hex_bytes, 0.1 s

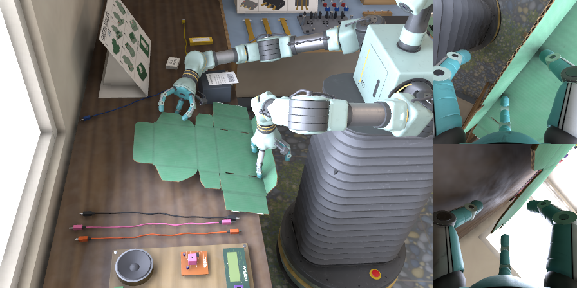R -120 1031 1226, -33 39 -86, 9 -89 -44, 80, tips 0 -48 147, 42 24 146, -41 24 147. L 208 1075 1054, 13 99 2, -42 7 -90, 119, tips 0 68 146, 58 -34 147, -58 -34 148. Base. Camera 1892, 2 69 72, 100 -3 0

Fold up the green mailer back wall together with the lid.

82C81A8348008008006F28008008008008008008008008008037FF7DB7F77F8801259800800800800800800800800800800800800
